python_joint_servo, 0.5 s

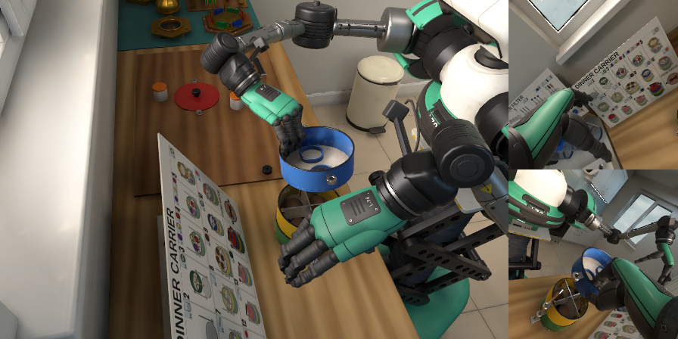R joints 102 16 -77 61 143 -96 -80, 475 38 237, -24 26 -94, -65 67 35, 0, tips 15 36 125, 21 51 126, 4 50 123, -13 51 122, -28 61 109. L joints 96 70 -47 106 78 -97 30, 505 334 315, 0 0 -100, -100 0 0, 96, tips 15 12 123, 21 -106 124, 4 -106 125, -13 -107 122, -28 -104 102. Torso joints 201. Base. Camera 669 597 802, -14 -66 -74, -98 18 2
right.servo_j([1.784, 0.284, -1.342, 1.059, 2.498, -1.678, -1.388])
right.gripper.move(0.000)
right.move_thumb(0.015, 0.036, 0.125)
right.move_index(0.021, 0.051, 0.126)
right.move_middle(0.004, 0.050, 0.123)
right.move_ring(-0.013, 0.051, 0.122)
right.move_little(-0.028, 0.061, 0.109)
left.servo_j([1.668, 1.219, -0.817, 1.849, 1.364, -1.689, 0.527])
left.gripper.move(0.096)
left.move_thumb(0.015, 0.012, 0.123)
left.move_index(0.021, -0.106, 0.124)
left.move_middle(0.004, -0.106, 0.125)
left.move_ring(-0.013, -0.107, 0.122)
left.move_little(-0.028, -0.104, 0.102)
torso.move(0.201)
base.move(0.000, 0.000, 0.000)

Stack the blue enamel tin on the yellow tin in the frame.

right.servo_j([1.820, 0.285, -1.393, 1.140, 2.397, -1.628, -1.320])
right.move_thumb(0.016, 0.059, 0.116)
right.move_index(0.020, 0.044, 0.123)
right.move_middle(0.004, 0.050, 0.122)
right.move_ring(-0.012, 0.046, 0.120)
